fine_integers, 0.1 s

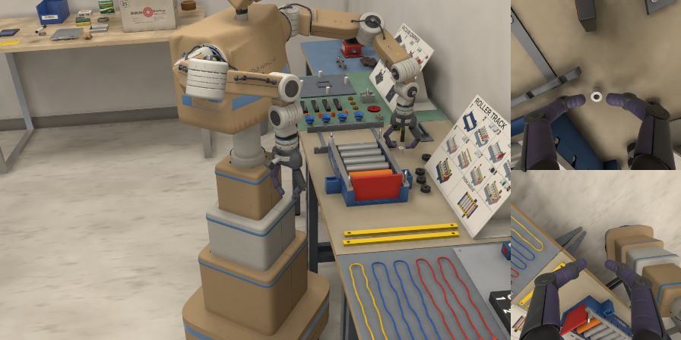R 342 -327 185, 0 0 -100, -98 18 0, 27, tips 0 -22 146, 0 21 147. L 448 355 18, -1 0 -100, 98 21 -1, 28, tips 0 22 130, 0 -22 131. Base. Camera 949 -1432 995, -47 73 -50, 86 51 -5
34214,-32703,18544,-20081,24137,6,2714,0,-2225,14580,0,2149,14671,44816,35489,1816,-19727,-24387,82,2758,0,2230,12987,0,-2188,13061,0,0,0

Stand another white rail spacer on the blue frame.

34175,-32714,18547,-20080,24137,7,2725,0,-2245,14616,0,2153,14673,44891,35451,642,-19757,-24416,23,1747,0,1742,12986,0,-1695,13061,-12,9,0
